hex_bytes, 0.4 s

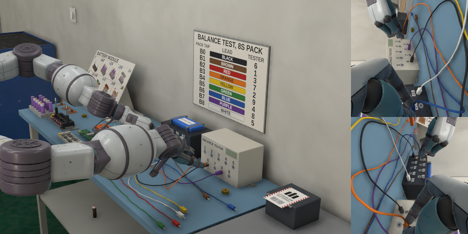R 75 679 1497, 73 61 30, -33 -7 94, 0, tips 20 45 153, 24 71 155, 9 56 78. L -74 676 1729, 57 62 55, -74 8 67, 0, tips 17 -47 153, 24 -72 156, 9 -56 78. Base. Camera 763, 0 32 95, 100 0 0

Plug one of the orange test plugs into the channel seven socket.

88896EA2C5E383065DFEF80684C7DA8097B87CF8008008008BE6AA9F8A02835996FFF800800800800800800800800800800800800
